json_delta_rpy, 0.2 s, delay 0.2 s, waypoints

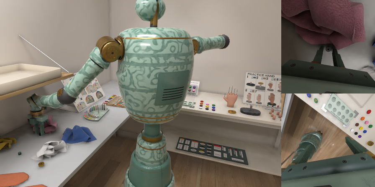R 319 -439 292, 0 0 -100, 0 -100 0, 110. L 353 589 19, 1 1 -100, -72 -69 -1, 30. Base. Camera -871 557 654, 83 -45 -32, -47 -88 2

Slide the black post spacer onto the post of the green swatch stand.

{"right": {"position": {"x": 0.5, "y": -0.2, "z": -0.1}}, "left": {"position": {"x": 0.3, "y": 0.0, "z": -4.2}}, "base": {"forward": 0.0, "left": -0.2, "turn_left": 0.0}}
